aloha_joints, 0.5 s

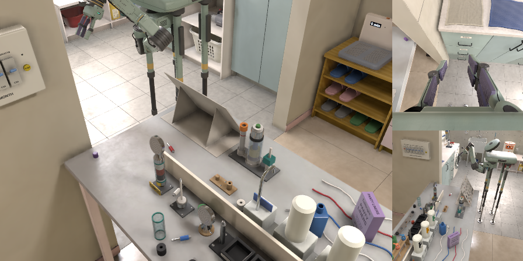R joints -68 113 34 115 77 106 -59, 614 13 1230, 64 0 -77, 0 -100 0, 46. Torso joints 619. Base. Camera 1427 1513 1944, -56 -53 -64, -68 74 -1
[-1.189, 1.970, 0.588, 2.008, 1.348, 1.842, -1.024, 0.38, 0.619, 0.000, 0.000, 0.000]

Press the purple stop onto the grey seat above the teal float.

[-1.392, 1.862, 0.701, 1.966, 1.365, 1.740, -0.726, 0.38, 0.617, 0.000, 0.000, 0.000]
